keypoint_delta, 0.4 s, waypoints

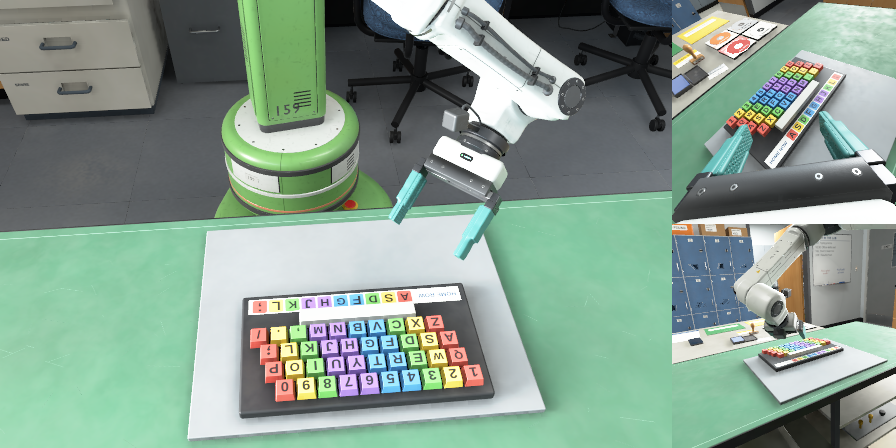R 125 578 547, -51 60 -61, -77 0 64, 94. Base. Camera 722, 0 72 70, 100 0 0

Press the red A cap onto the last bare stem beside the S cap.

done
